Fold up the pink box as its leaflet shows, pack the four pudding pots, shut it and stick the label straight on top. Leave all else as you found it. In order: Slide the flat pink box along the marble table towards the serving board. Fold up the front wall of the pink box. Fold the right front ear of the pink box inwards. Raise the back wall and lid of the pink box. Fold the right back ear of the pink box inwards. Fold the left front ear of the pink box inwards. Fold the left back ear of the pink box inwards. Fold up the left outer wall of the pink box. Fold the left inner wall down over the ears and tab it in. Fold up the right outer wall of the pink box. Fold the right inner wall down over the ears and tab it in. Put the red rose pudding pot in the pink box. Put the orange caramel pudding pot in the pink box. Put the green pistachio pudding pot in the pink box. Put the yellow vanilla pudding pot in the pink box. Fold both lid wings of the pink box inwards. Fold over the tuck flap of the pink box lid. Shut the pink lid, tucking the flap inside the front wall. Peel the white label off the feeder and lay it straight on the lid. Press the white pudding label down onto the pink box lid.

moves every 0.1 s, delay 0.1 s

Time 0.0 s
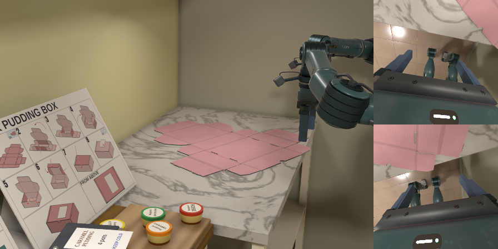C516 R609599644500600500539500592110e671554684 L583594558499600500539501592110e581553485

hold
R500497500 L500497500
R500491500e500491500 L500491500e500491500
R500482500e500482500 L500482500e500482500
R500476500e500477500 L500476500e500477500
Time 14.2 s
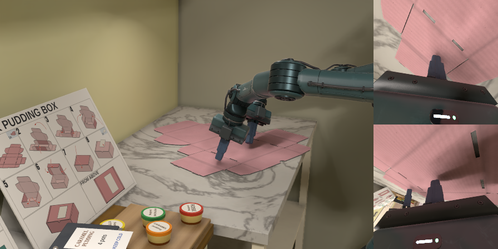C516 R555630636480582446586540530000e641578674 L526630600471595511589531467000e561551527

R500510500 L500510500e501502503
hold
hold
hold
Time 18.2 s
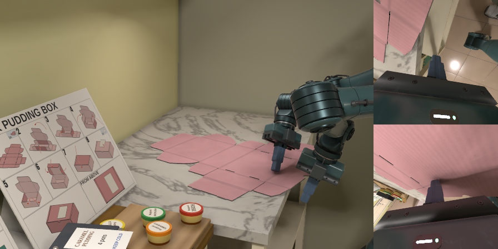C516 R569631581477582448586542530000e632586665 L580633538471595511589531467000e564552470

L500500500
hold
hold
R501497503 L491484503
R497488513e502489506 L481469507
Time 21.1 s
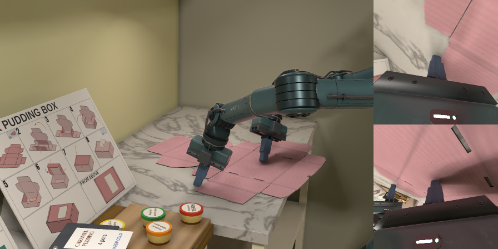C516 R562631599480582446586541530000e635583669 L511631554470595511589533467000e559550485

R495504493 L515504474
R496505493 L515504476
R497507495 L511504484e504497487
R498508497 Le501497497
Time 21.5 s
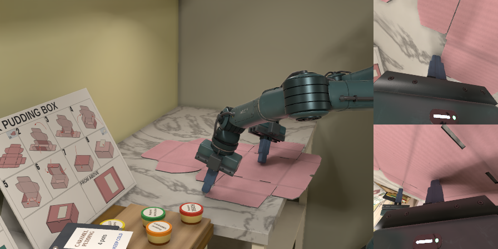C516 R561631597480582446586540530000e634583668 L516631545470595512589533467000e562548477

R499508498
hold
hold
L510487499499500499540
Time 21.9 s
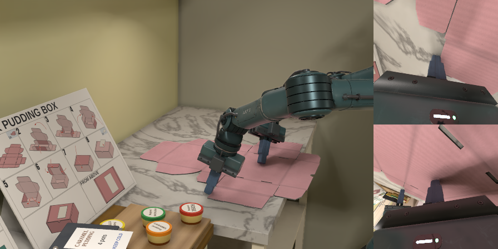C516 R561631597480582446586541530000e634583668 L517631545470595511589532467000e562548477

L521473502499500499540
L537475509500501500540
L548487512500501501540
L550494513501501502540e501491500
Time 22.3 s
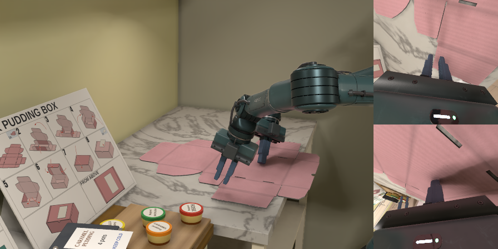C516 R561631597480582446586541530000e634583668 L531622548469594511588533466025e563543474

L550495513501501502540
L550495514501501502539
L550495514501501502500
L550495514
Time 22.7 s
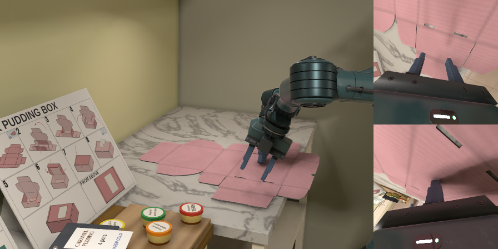C516 R561631597480582446586541530000e634583668 L552620554465593514586537466061e562541478

L550495514500501501500
L550496513501501502500
L550497514501501503500e493500543
L549502515502501504500e495505553
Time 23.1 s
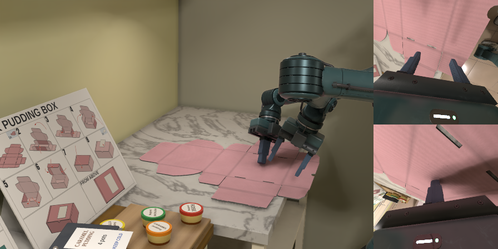C516 R561631597480582446586541530000e634583668 L574618561462591515584541465073e559541492

L544509517502501505500
L528520515502500504500
L509528511502500502500
L496531507
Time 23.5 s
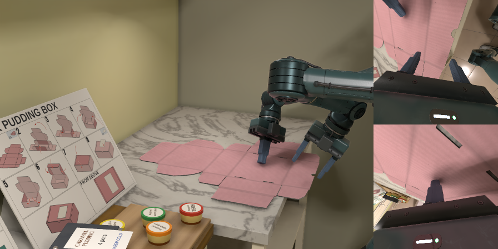C516 R561631597480582446586541530000e634583668 L587625567457588518581547465073e558550512

L489529506500500500500
L485521507
L485512507500500500493
L491501504
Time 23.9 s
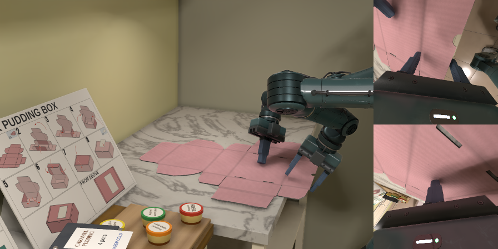C516 R561631597480582446586541530000e634583668 L582634570456588518581547466073e558555512

L497492500500500500477e499490498
L498482500
L497477502501500500474
L495475504
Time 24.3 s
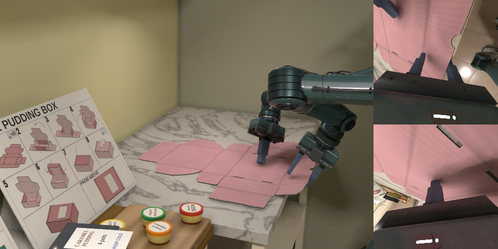C516 R560631597479582446586541530000e634583668 L582628569457589518581546465042e558550510

R501507498500500499500 L491476506501500500476
L487483507500500501500
L486492508501500501489
L487504508501500501500
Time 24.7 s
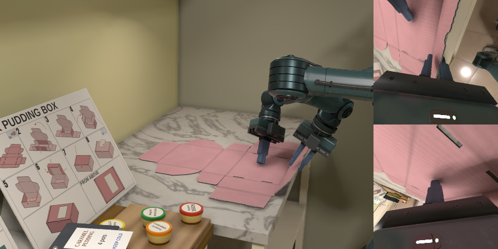C516 R560631597479582446586541530000e634583668 L578621571456588518581547465013e558545508

L489512505501500501487
L494510502
L496505501501500502500
L496505501500500502500
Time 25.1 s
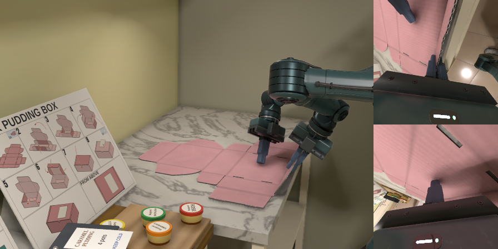C516 R560631597479582446586542530000e634583668 L577624572455587519580549466003e558547508

L496505501500500501500
L496505501
L497506501500500501500
hold
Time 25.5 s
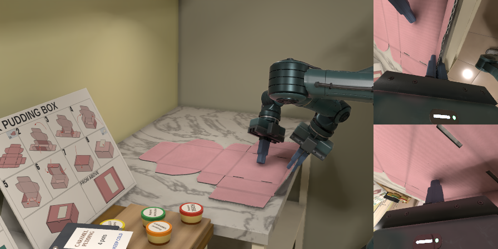C516 R560631597479582446586542530000e634583668 L577624572453586520580550467003e558548509

hold
hold
R495495507498504497500
R487485517497508494500
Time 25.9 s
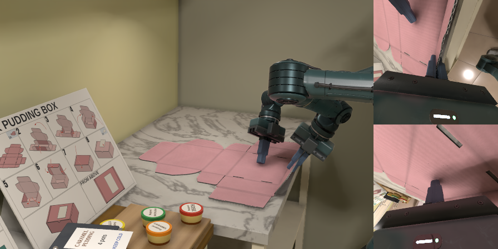C516 R560630598480581446587540528000e634583668 L577624572453586520579551467003e558548509

R478485529496512493500
R474491533494514492500
R472497536494516491500 L496505501
R472499535494516491500
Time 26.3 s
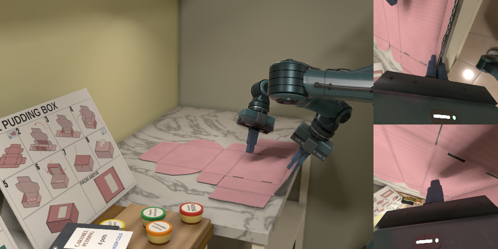C516 R549626611478580444595531507000e632580668 L577624572453586520579551467003e558548509

R475503531494514492500
R480509527496512494500
R487516516498507496500
R495520507499503499500 L496503501499500499500
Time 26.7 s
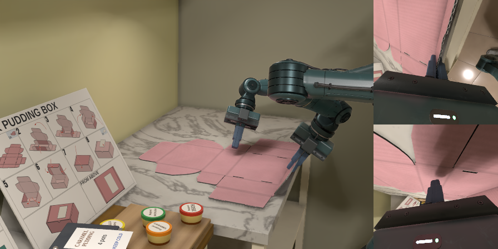C516 R541629622476579443597521489000e628581664 L577624572453586520580551467003e558548509

R499515501500501500500e500503500 L492490502497500494500e501485493
L489474504494500490500
L487464506494500488500
L485463508494499488500
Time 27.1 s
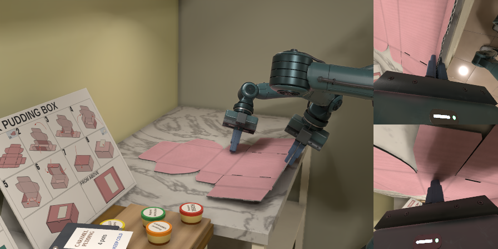C516 R540631622475578443597522487000e628581664 L574615573466593514585537463003e558539503

L482465510494499488500
L479466511494499488500
L477470512495499488500
L476474513495499489500
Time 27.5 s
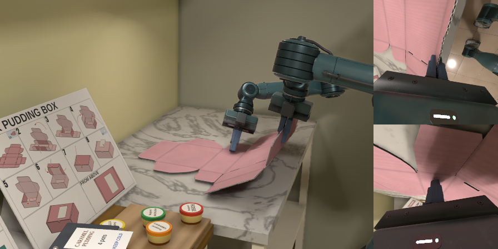C516 R540631622475578443597522487000e628581664 L566601576487599506591515461003e559534501

L475478514496499490500
L475481514496499491500
L475483514496499491500
R502504499 L476486514496499492500
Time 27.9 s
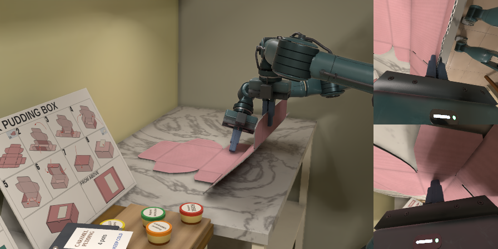C516 R540631622474578443597522487000e628581664 L557592580504600498592495460003e559534507

R504488500499500499500 L484492510498499496500
R506473503497502499500
R507472509493505499500
R509482513489508499500 L503500499
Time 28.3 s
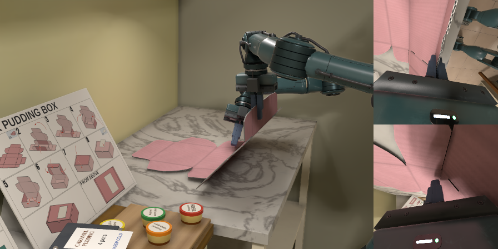C516 R542622624473576440596520482000e631579668 L553590582507600497592492461003e560534510

R511492516487510499500 L512510495500500501500e500497493
R511494517487510499500 L522520490500500502500
R511494516487510499500 L527525487501500503500
R510494516488510500500 L527528486
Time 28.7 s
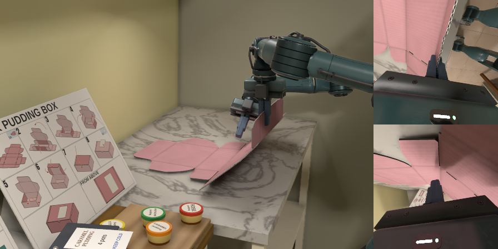C516 R546619631465564432593513465000e640582673 L560597579503600498592496461003e559535506

R510495517488510500500 L524531488500500500500
R511494517487509499500 L520534491
R510494517487509499500 L515534493498501499500
R509495516488509499500 L512534494e498513503
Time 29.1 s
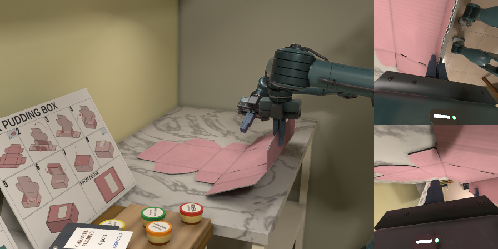C516 R551617639455552427587504450000e650584676 L569610575503600500592497462003e558541503

R506497510493506499500 L510533495
R502499503497502500500 L507530496
R500500500 L504525498
L501518498
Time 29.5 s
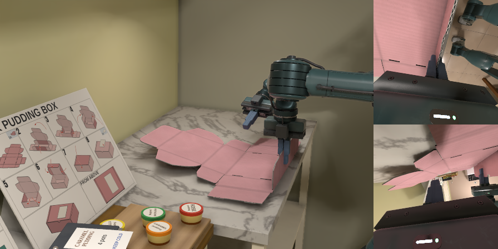C516 R552616641452547426584500445000e653585677 L572623574503600499592497461003e557547504

R500500500 L501511499
hold
hold
hold
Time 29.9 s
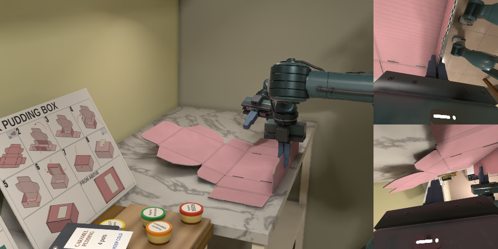C516 R552616641452547426584500445000e653585677 L572623574503600499592497461003e557547504

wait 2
R521503497500499500500 L500510500498500499500
R543505493499498501500e542494512 L500508501
R553506492498498501500e550490512 L501507501
R552506492498497501500e547488509 L501506502498499500500
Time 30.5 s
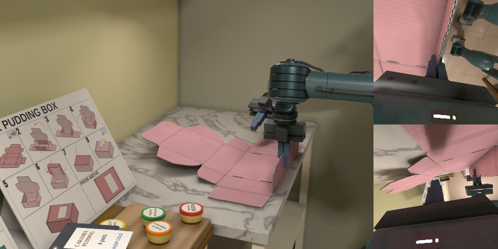C516 R564617639452546425585500447000e667583681 L572623574503600499592497461003e557547504

R552506492498497501500
R552506492498497501500
R552506492498497501500
R550506490497497501500
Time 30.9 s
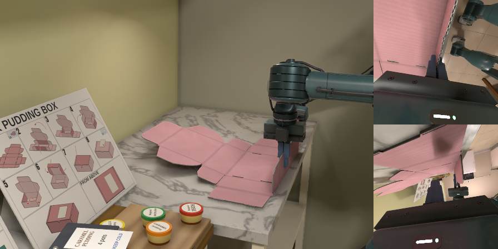C516 R587619636455543422587501450000e686574683 L572623574503600499592497462003e557547504

R538506482497495501500
R523506472497493501500
R507506465498492501500
R494506467498492501500
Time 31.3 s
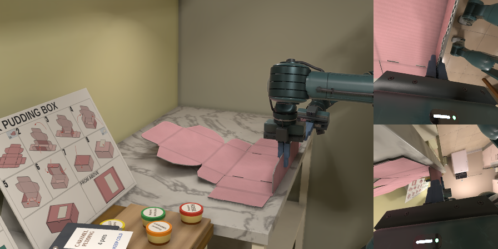C516 R602621627460539417590500457000e691572683 L572623574503600499592497462003e557547504

R481503487498493500500
R471501508499493500500
R465501511500494500500
R463501503500494500500e460519494
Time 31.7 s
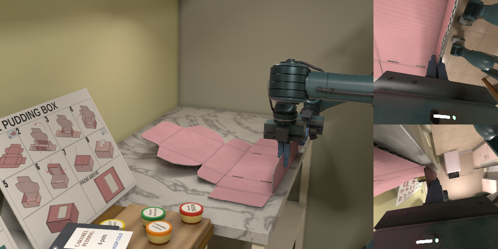C516 R593622623469537413594500467000e679584680 L572623574503600499592497462003e557547504

R465500492500495500500
R469500482500496500500
R477501471499496500500
R486501466498495500500 L501506502
